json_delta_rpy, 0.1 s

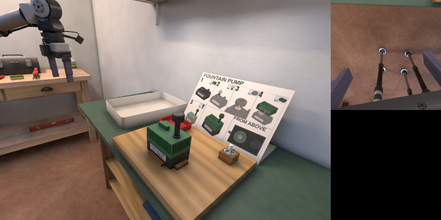R 513 133 1122, 1 2 -100, 30 -95 -1, 110. Base. Camera 465 -595 1259, 56 73 -39, 81 -59 4

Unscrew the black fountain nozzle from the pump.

{"arm": {"position": {"x": 8.2, "y": -13.0, "z": -0.1}}}
